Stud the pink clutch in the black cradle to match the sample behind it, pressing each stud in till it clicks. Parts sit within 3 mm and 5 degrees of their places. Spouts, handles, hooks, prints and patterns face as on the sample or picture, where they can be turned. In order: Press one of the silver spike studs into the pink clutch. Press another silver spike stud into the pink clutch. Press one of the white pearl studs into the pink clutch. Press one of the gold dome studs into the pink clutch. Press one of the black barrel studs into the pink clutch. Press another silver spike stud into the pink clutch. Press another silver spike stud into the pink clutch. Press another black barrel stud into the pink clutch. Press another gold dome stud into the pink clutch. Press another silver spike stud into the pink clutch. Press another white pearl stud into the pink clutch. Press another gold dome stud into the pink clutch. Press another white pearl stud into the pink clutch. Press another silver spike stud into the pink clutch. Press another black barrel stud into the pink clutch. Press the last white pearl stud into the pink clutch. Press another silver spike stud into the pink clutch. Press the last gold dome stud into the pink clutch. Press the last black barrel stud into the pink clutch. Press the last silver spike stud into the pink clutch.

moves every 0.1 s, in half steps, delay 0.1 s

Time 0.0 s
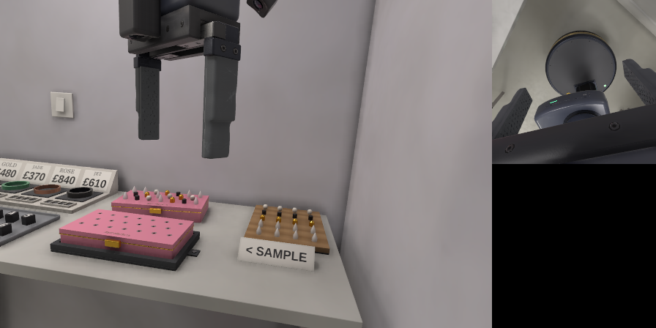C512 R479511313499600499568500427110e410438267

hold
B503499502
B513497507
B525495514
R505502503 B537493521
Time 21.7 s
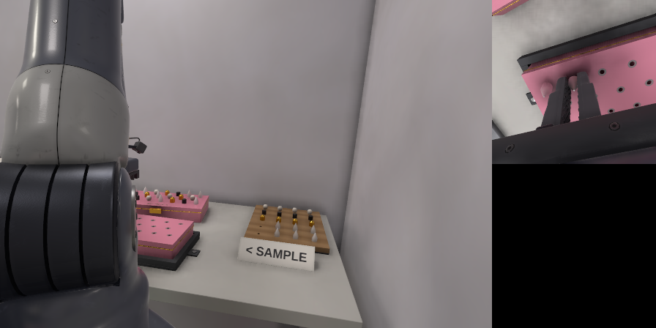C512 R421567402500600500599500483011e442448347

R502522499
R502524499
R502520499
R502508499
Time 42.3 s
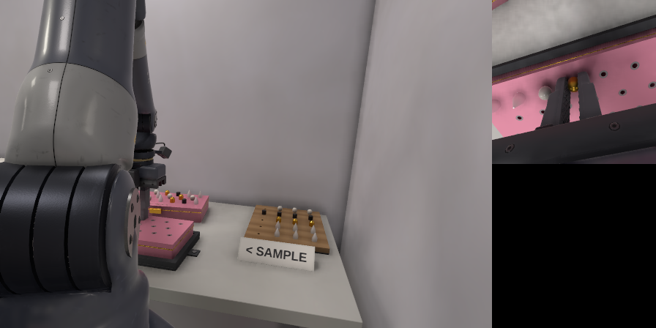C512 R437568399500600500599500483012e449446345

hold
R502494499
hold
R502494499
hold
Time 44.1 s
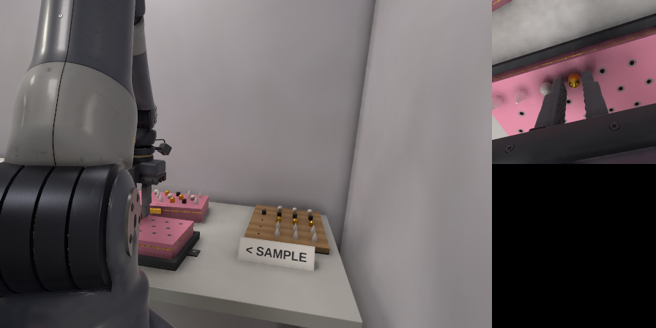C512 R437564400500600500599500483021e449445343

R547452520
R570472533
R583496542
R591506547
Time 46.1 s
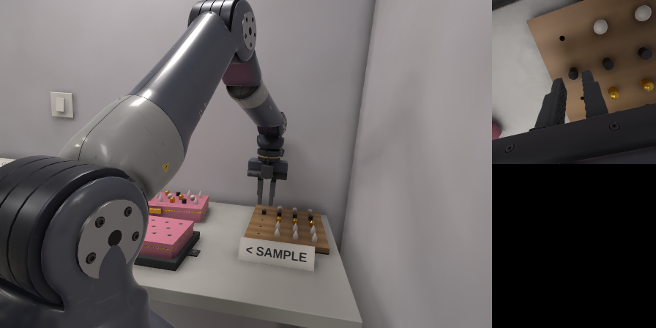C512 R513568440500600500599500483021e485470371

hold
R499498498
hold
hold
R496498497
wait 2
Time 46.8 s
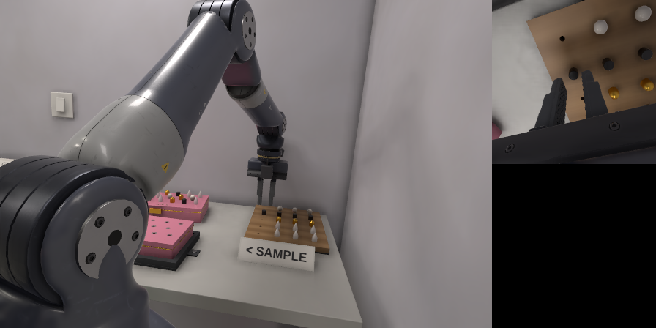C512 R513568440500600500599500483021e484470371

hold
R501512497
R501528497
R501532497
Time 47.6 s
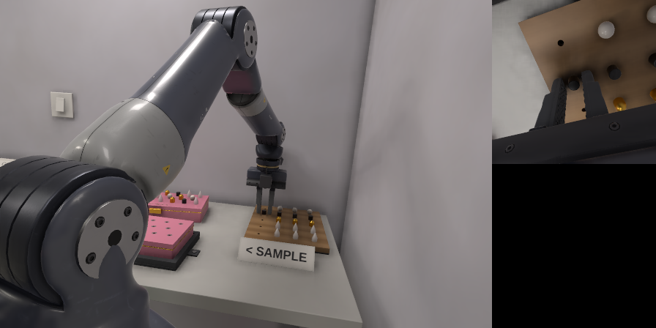C512 R513575440500600500599500483021e485472373

R499498498500500500479
hold
hold
hold
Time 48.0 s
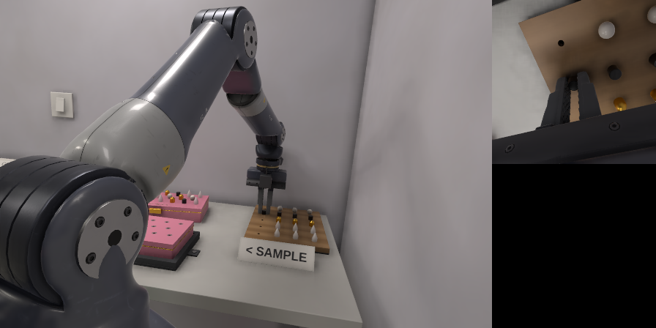C512 R513575440500600500599500483011e485472373

R501496497
R501478497
R498454496
R489426492
R475414484
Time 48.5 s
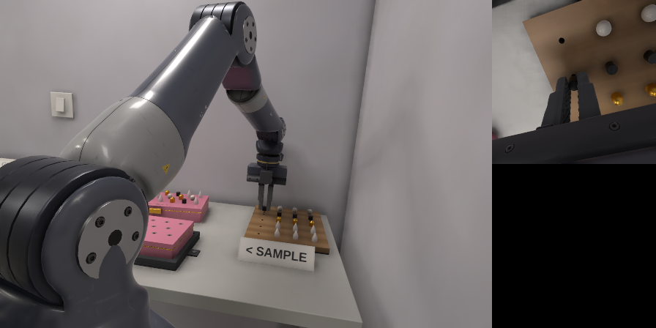C512 R513570440500600500599500483011e485470371

R448436466
R422466451
R411486443
R407494441
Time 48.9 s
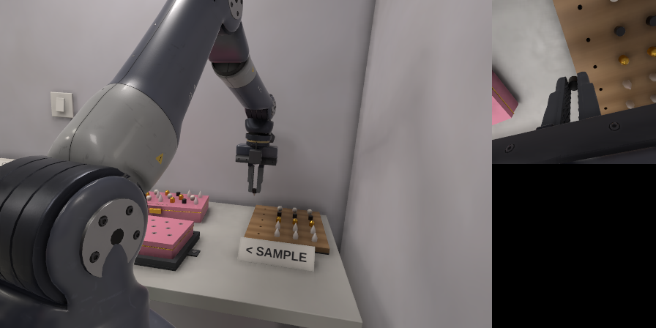C512 R502557433500600500599500483011e477459362

R405498442
R405498442
R407498441
R407498441
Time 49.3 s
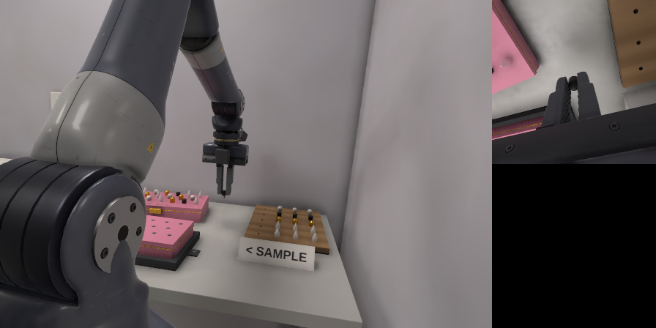C512 R482557420500600500599500483011e467450352

R407498441
R405498442
R406500443
R412502445
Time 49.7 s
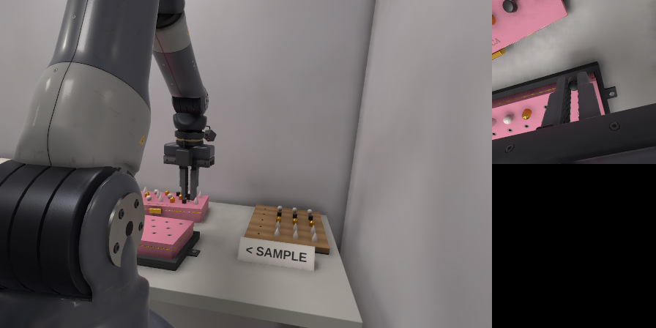C512 R461557408501600500599499483011e458444342

R434510458
R458516472
R480516488
R495512496
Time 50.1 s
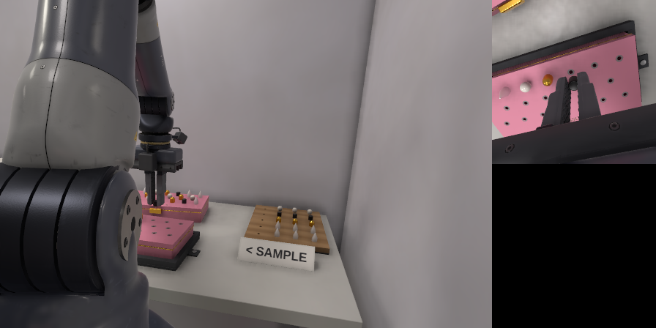C512 R446559398501600500599499483011e453443337

R502506499
hold
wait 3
R502500499
R504500498
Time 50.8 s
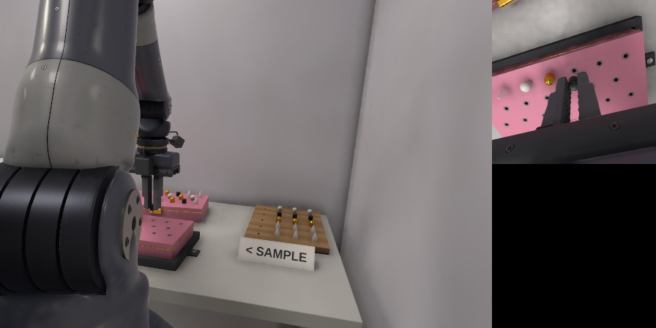C512 R445560398500600500599500483011e453443338

hold
hold
hold
R500512500
R501524502
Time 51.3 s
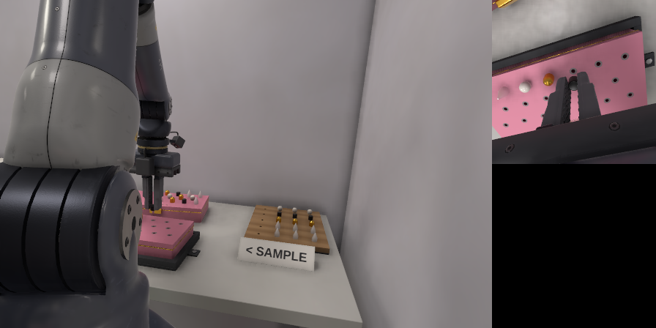C512 R446561398500600500599500483011e453443338

R501524502
R502520499
R501520497
R502520499
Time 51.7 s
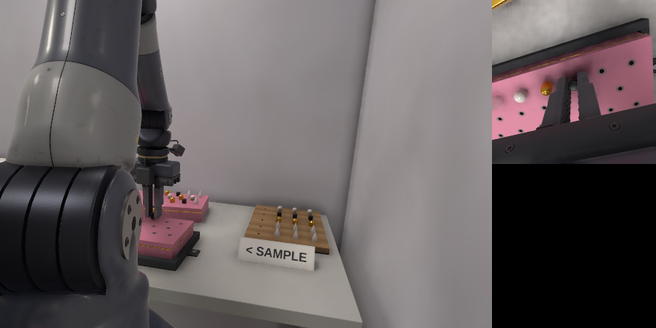C512 R446566398500600500599500483011e453445342

R502518499
R501524497
R501524497
hold
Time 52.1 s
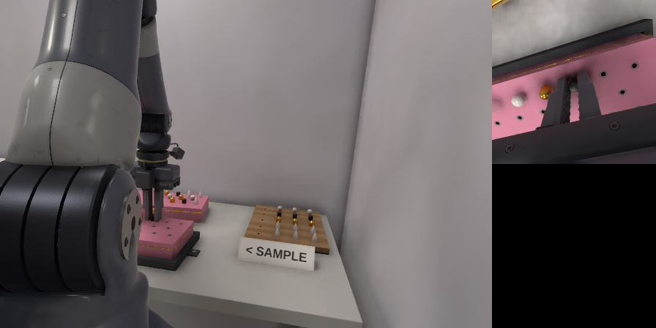C512 R446568398500600501599500483012e452445344

R502506499
R501496497
R501494497
R502492499
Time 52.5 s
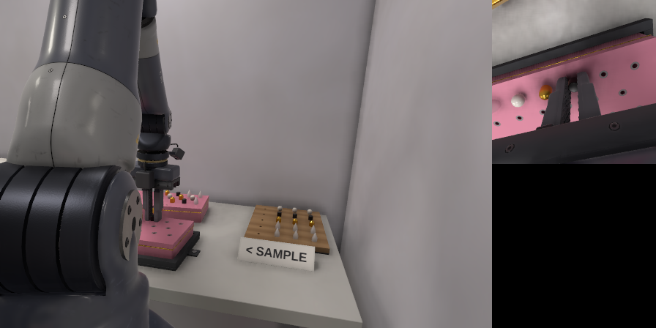C512 R446568398500600500599500483011e452445343

hold
hold
hold
R501498497
R501500497499500503510
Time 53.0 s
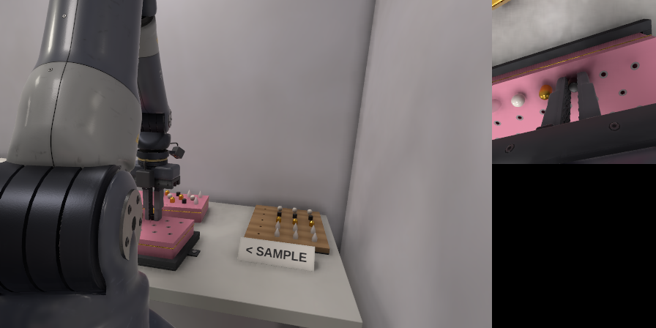C512 R446567398501600500599499483011e452445343

hold
R502498499500500500500
hold
R499496498
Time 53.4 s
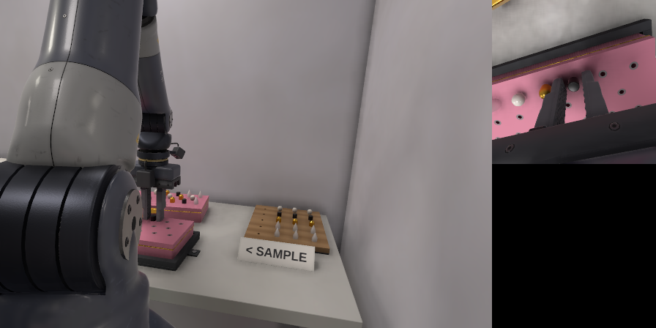C512 R446567398500600500599500483021e453445343

R499480498
R505462497
R525452500
R548452501
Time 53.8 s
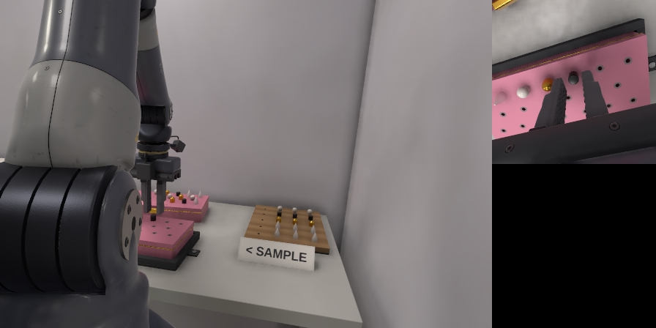C512 R447562398500600500599500483021e453444340

R574472503
R596494506
R603506506
R603508506
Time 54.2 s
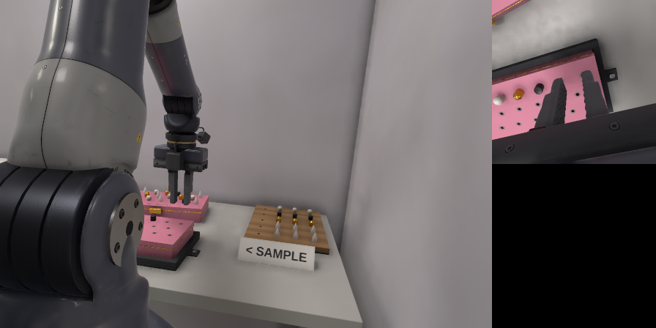C512 R464557400499600500599501483021e458442336

R601508507
R600508505
R600506505
R602506504
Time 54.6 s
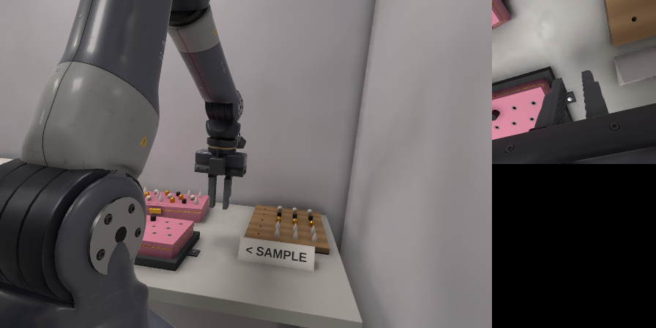C512 R486559402499600500599501483021e466444340

R600508505
R601510507
R596518506
R584528505
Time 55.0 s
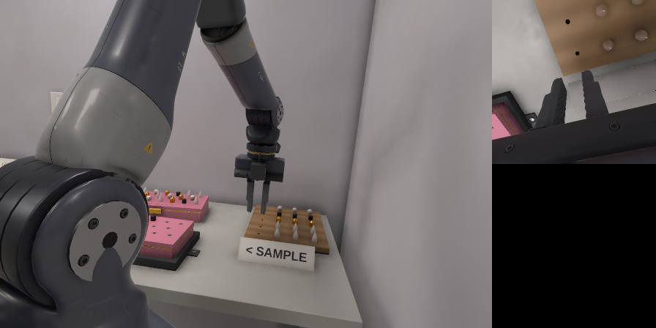C512 R508561403499600500599501483021e476448345

R558534503
R532532501
R513518500
R504504498
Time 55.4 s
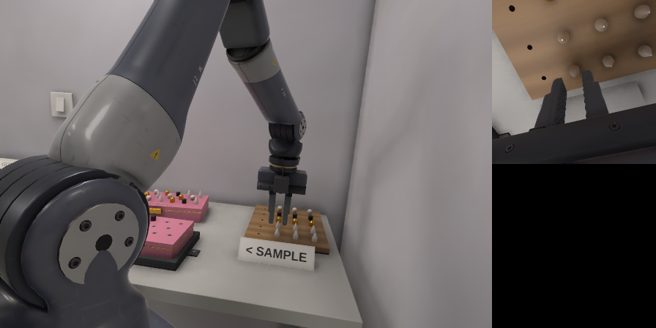C512 R519568404499600500599501483021e485454350

hold
hold
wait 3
R497498499
hold
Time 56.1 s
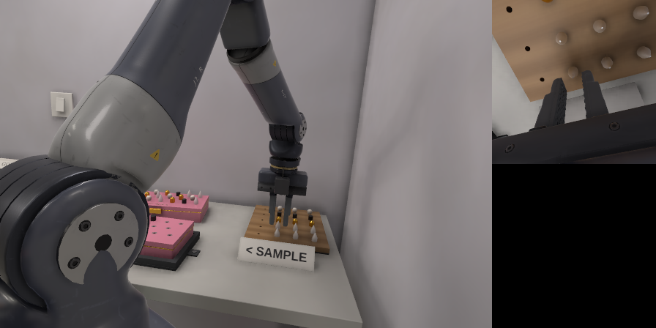C512 R519568404500600500599501483021e485454351

hold
hold
R501516497
R502532499
R500534500
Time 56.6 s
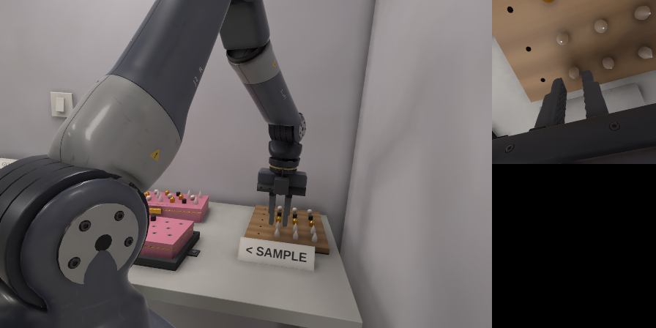C512 R519569404500600500599500483021e485454351

R499526498
R499512498
hold
hold
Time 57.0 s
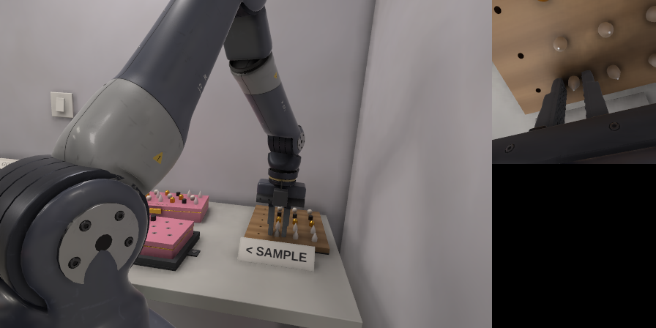C512 R519575405499600500599501483021e487457354

R499500498499500498479
hold
hold
R501498497
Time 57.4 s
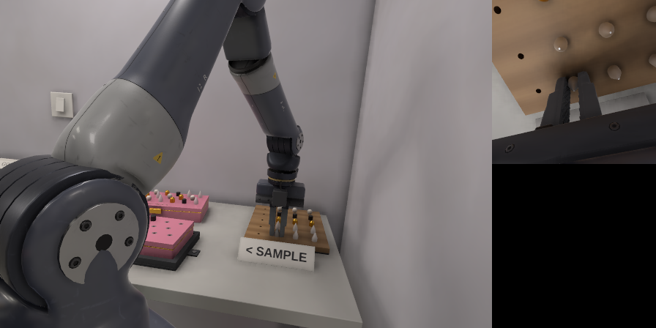C512 R518575405500600500599500483012e487457354

hold
hold
R499488498
R499470498
R495444498
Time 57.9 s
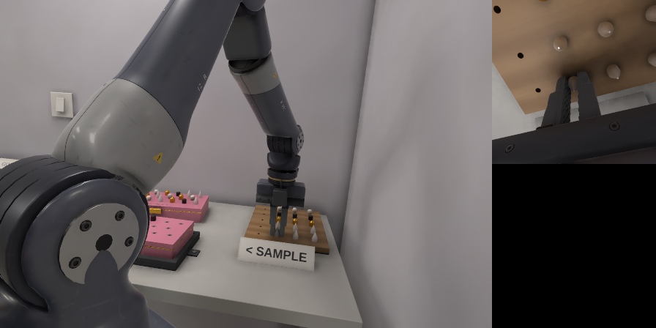C512 R519574404500600500599500483011e487456354

R485418497
R460422494
R426448489
R400476487
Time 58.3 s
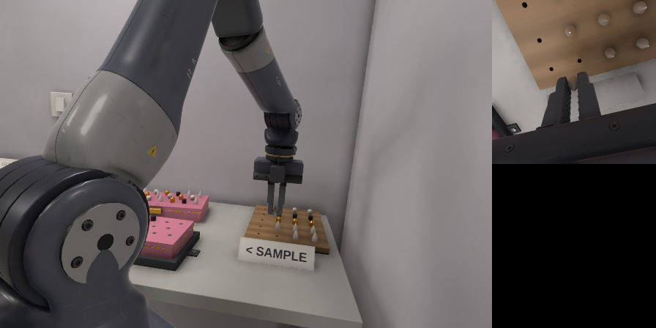C512 R514560404501600500599499483011e480450346

R393492487501500502500
R395498486
R395498486
R393498487
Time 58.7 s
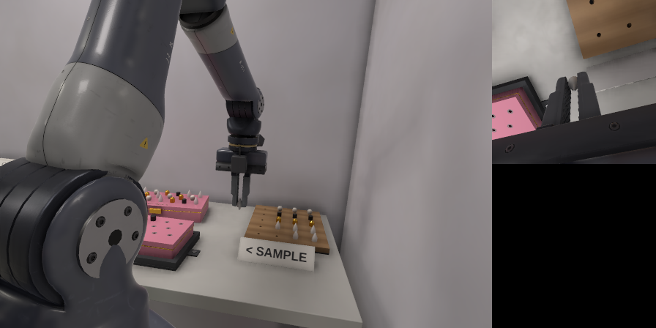C512 R492557401501600500599499483011e469445340

R393500487
R393500487
R393502487
R410506489
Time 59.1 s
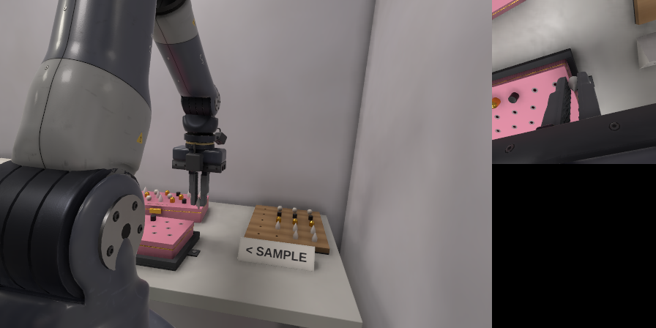C512 R469557398501600500599499483011e460442335

R439514492
R466516496
R488514499
R500510500
